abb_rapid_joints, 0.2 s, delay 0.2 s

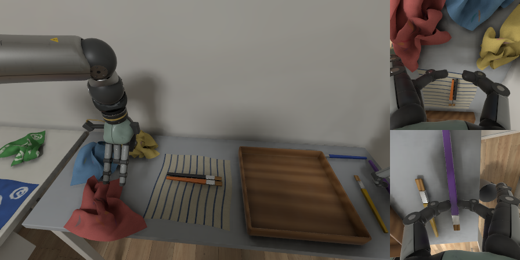R joints 119 61 -138 73 -72 19 -166, 526 -570 21, 0 0 -100, -8 -100 0, 10, tips 0 -16 128, 23 83 143, 0 11 130, -23 91 139. L joints 123 42 -120 108 -76 20 -29, 512 245 107, 0 1 -100, 100 -2 0, 24, tips 0 22 129, 23 -101 131, 0 -20 130, -23 -102 129. Torso joints 616. Base. Camera 139 6 551, 75 7 -65, 9 -100 0
T_ROB_R: MoveAbsJ [118.5,60.9,-137.8,72.7,-72.3,19.5,-166.4], vmax, fine, tool0;
T_ROB_R: g_MoveTo 9.7;
T_ROB_R: Set_thumb [0.0,-16.3,128.4];
T_ROB_R: Set_index [23.0,83.4,143.0];
T_ROB_R: Set_middle [0.0,11.1,130.3];
T_ROB_R: Set_ring [-23.0,91.2,138.5];
T_ROB_L: MoveAbsJ [123.1,41.7,-120.4,108.2,-76.0,20.3,-28.5], vmax, fine, tool0;
T_ROB_L: g_MoveTo 24.3;
T_ROB_L: Set_thumb [0.0,22.0,128.9];
T_ROB_L: Set_index [23.0,-101.0,130.6];
T_ROB_L: Set_middle [0.0,-20.0,130.1];
T_ROB_L: Set_ring [-23.0,-102.4,129.4];
Set_torso [615.7];
Set_base [0.0,0.0,0.0];

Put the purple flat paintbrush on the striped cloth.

T_ROB_R: MoveAbsJ [122.9,61.0,-136.4,74.4,-77.7,19.4,-163.0], vmax, fine, tool0;
T_ROB_R: g_MoveTo 0.0;
T_ROB_R: Set_thumb [0.0,-13.2,127.0];
T_ROB_R: Set_index [23.0,83.3,143.1];
T_ROB_R: Set_middle [0.0,5.9,127.9];
T_ROB_R: Set_ring [-23.0,91.0,138.9];
T_ROB_L: g_MoveTo 24.4;
T_ROB_L: Set_thumb [0.0,21.9,128.9];
T_ROB_L: Set_index [23.0,-103.3,128.4];
T_ROB_L: Set_middle [0.0,-20.1,130.0];
T_ROB_L: Set_ring [-23.0,-102.0,129.0];
Set_base [-0.2,0.1,0.0];
